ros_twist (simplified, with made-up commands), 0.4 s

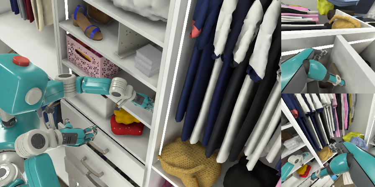R 225 -67 333, 21 89 -41, 96 -27 -10, 63, tips 10 -8 81, 14 69 82, 3 70 83, -8 70 80, -19 69 68. L 457 288 37, 36 45 -82, -82 57 -5, 63, tips 10 8 81, 14 -69 82, 3 -70 83, -8 -70 80, -19 -69 68. Camera 266 -717 1057, 12 72 -68, 99 -9 8

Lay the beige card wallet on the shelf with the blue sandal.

right_twist: {linear: {x: 0.001, y: 0.000, z: 0.000}, angular: {x: 0.00, y: 0.00, z: 0.00}}
right_gripper: {position: 0.063}
right_thumb: {thumb_x: 0.000, thumb_y: 0.000, thumb_z: 0.000}
right_index: {index_x: 0.000, index_y: 0.000, index_z: 0.000}
right_middle: {middle_x: 0.000, middle_y: 0.000, middle_z: 0.000}
right_ring: {ring_x: 0.000, ring_y: 0.000, ring_z: 0.000}
right_little: {little_x: 0.000, little_y: 0.000, little_z: 0.000}
left_twist: {linear: {x: 0.086, y: 0.071, z: -0.025}, angular: {x: 0.22, y: -0.11, z: 0.01}}
left_gripper: {position: 0.063}
left_thumb: {thumb_x: 0.000, thumb_y: 0.000, thumb_z: 0.000}
left_index: {index_x: 0.000, index_y: 0.000, index_z: 0.000}
left_middle: {middle_x: 0.000, middle_y: 0.000, middle_z: 0.000}
left_ring: {ring_x: 0.000, ring_y: 0.000, ring_z: 0.000}
left_little: {little_x: 0.000, little_y: 0.000, little_z: 0.000}
